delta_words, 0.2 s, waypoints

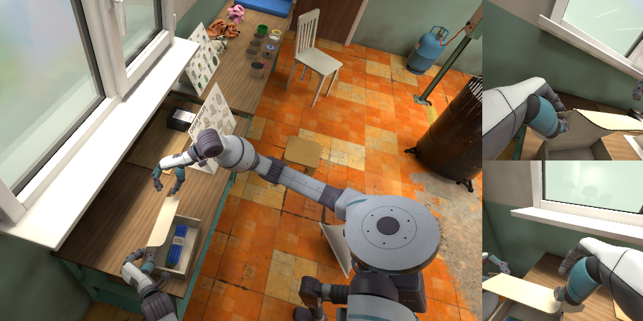R -153 1017 669, -16 90 -41, -98 -9 19, 33, tips 22 31 154, 30 84 155, 6 85 155. L -205 1134 450, 10 54 83, 99 3 -14, 4, tips 21 -45 153, 28 -68 154, 7 -70 155. Base. Camera 1328, 10 77 63, 99 -13 0

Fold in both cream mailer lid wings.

R right 3 down 20 away 45 tipnear 9 close 4t500501500i500499500m500498500 L left 6 down 4 near 18 tipnear 1 open 20t500511500i501487500m499490500 B500500500
